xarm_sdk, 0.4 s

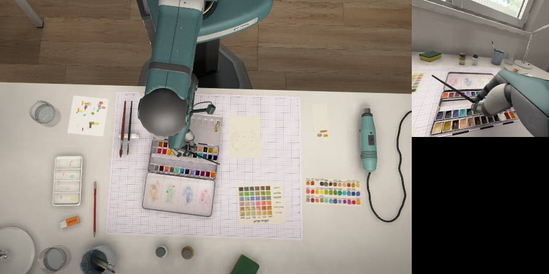R 385 -112 807, 46 22 -86, 56 -83 8, 0, tips 15 35 125, 16 53 126, 6 44 73. Camera 573 -121 2021, -18 6 -98, 29 96 0
arm.set_servo_cartesian([385.0, -112.0, 807.4, 174.5, -30.1, 36.7])
arm.set_gripper_position(0)
arm.move_thumb(14.7, 35.3, 124.8)
arm.move_index(16.4, 52.9, 125.9)
arm.move_middle(6.4, 43.6, 72.7)

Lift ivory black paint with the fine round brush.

arm.set_servo_cartesian([382.8, -110.8, 813.4, 174.7, -30.0, 36.6])
arm.move_thumb(15.0, 38.6, 124.3)
arm.move_index(15.8, 54.5, 125.1)
arm.move_middle(6.4, 43.6, 73.3)
